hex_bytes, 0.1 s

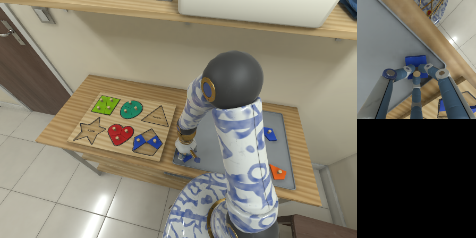R 32 737 310, 1 100 -1, -100 1 1, 10, tips 0 -12 147, 11 6 148, -12 7 147. Base. Camera 1526, 0 82 57, 100 0 0

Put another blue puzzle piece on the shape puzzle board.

800800800800800800FFF80082A7E97CA7DE7DD83C7DF7E3800800800
